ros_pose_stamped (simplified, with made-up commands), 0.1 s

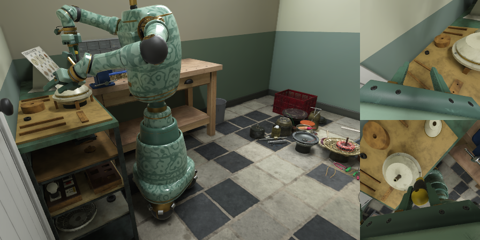R 391 -124 1069, 1 -1 -100, -56 -83 0, 32. L 524 192 994, 71 -53 -47, -71 -58 -41, 56. Base. Camera 487 1223 1237, -42 -80 -42, -87 49 -5
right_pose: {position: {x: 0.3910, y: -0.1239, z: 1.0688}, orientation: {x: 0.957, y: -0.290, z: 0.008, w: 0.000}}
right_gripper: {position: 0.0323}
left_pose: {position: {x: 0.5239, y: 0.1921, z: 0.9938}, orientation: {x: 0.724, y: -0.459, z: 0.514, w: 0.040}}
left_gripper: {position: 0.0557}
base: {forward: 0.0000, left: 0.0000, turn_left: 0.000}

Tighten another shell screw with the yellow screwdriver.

right_pose: {position: {x: 0.3918, y: -0.1247, z: 1.0645}, orientation: {x: 0.850, y: -0.526, z: 0.006, w: 0.009}}
right_gripper: {position: 0.0000}
left_pose: {position: {x: 0.5247, y: 0.1921, z: 0.9934}, orientation: {x: 0.724, y: -0.459, z: 0.514, w: 0.040}}
